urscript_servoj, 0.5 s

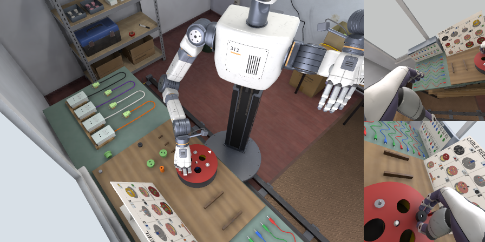R joints 15 27 -37 108 21 -66 16, 489 -103 106, 0 0 -100, 89 46 0, 23, tips 13 27 124, 24 65 126, 6 65 125, -9 40 64, -21 39 57. L joints 129 88 -58 143 119 -110 60, 249 300 569, 0 0 -100, -100 0 0, 96, tips 15 12 123, 21 -106 124, 4 -106 125, -13 -107 122, -28 -104 102. Torso joints 826. Base. Camera 908 165 1177, -49 -32 -81, -46 89 -7
servoj([0.2540, 0.4748, -0.6544, 1.8918, 0.3719, -1.1557, 0.2840]) # right
rq_move(195) # right
set_thumb([0.013, 0.027, 0.124]) # right
set_index([0.024, 0.065, 0.126]) # right
set_middle([0.006, 0.065, 0.125]) # right
set_ring([-0.009, 0.040, 0.064]) # right
set_little([-0.021, 0.039, 0.057]) # right
servoj([2.2483, 1.5401, -1.0050, 2.4987, 2.0706, -1.9145, 1.0478]) # left
rq_move(0) # left
set_thumb([0.015, 0.012, 0.123]) # left
set_index([0.021, -0.106, 0.124]) # left
set_middle([0.004, -0.106, 0.125]) # left
set_ring([-0.013, -0.107, 0.122]) # left
set_little([-0.028, -0.104, 0.102]) # left
set_torso([0.826])
set_base([0.000, 0.000, 0.0000])

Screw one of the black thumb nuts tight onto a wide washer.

servoj([0.5086, 0.6029, -0.8154, 1.6757, 1.1372, -1.0833, -0.6468]) # right
rq_move(171) # right
set_thumb([0.015, 0.023, 0.124]) # right
set_index([0.024, 0.069, 0.126]) # right
set_middle([0.006, 0.071, 0.125]) # right
set_ring([-0.009, 0.040, 0.066]) # right
set_little([-0.021, 0.039, 0.059]) # right
servoj([2.2488, 1.5452, -1.0043, 2.4972, 2.0710, -1.9150, 1.0421]) # left
